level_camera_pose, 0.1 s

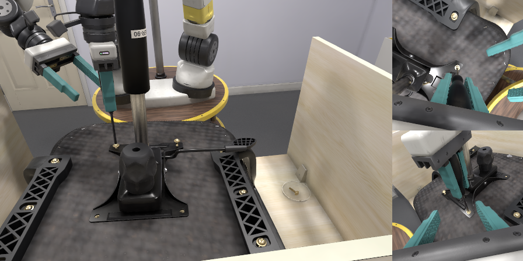R -276 277 606, 73 57 -38, -46 0 -89, 74. L -209 292 554, -6 100 -6, -38 4 92, 27. Camera 645, -1 56 83, 100 2 0
R431569401573557462454500411074 L448573389494600494462504592027

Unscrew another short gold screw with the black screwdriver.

L448573388495600494423500564000
